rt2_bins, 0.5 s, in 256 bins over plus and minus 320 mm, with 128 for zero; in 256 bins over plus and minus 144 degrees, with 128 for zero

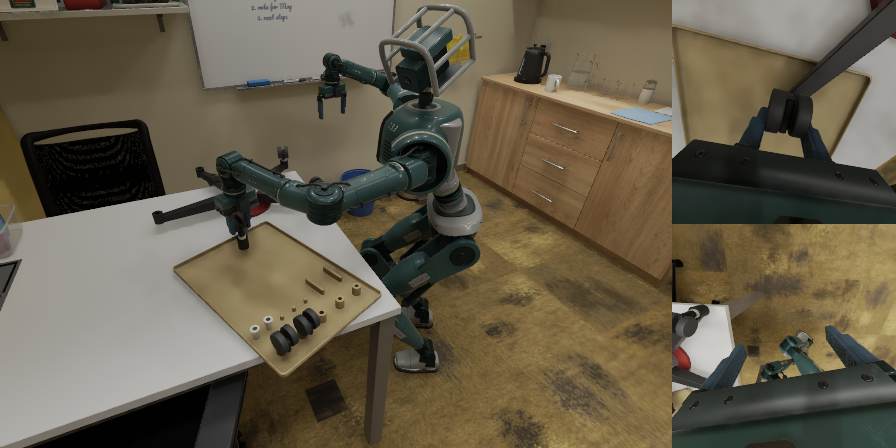R 368 -401 231, 1 0 -100, -70 -72 0, 110. L 566 298 100, 4 -3 -100, -61 -79 -1, 43. Base. Camera 168 1187 733, 10 -82 -56, -99 -11 -1

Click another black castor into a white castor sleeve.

0 128 128 128 128 128 128 0 128 128 122 128 128 128 177 128 128 128
